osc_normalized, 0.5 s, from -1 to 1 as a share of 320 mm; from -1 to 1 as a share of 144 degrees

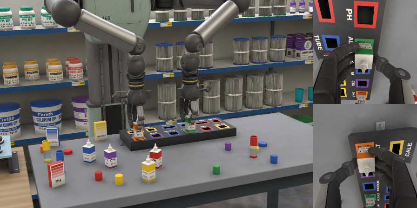R 374 -8 94, -1 1 -100, -100 3 1, 27, tips 0 -20 145, 23 15 145, 0 24 147, -23 19 146. L 375 215 90, 1 0 -100, 100 -3 1, 28, tips 0 22 145, 23 -19 147, 0 -24 147, -23 -18 146. Base. Camera 1972 -482 608, -91 32 -25, 33 94 -3

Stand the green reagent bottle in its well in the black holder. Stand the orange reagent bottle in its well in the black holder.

[0.000, -0.002, -0.066, 0.000, 0.000, 0.000, 0.81, 0.000, 0.000, 0.000, 0.000, 0.000, 0.000, 0.000, 0.000, 0.000, 0.000, 0.000, 0.000, 0.000, 0.001, -0.066, 0.000, 0.000, 0.000, 0.80, 0.000, 0.000, 0.000, 0.000, 0.000, 0.000, 0.000, 0.000, 0.000, 0.000, 0.000, 0.000, 0.000, 0.000, 0.000]
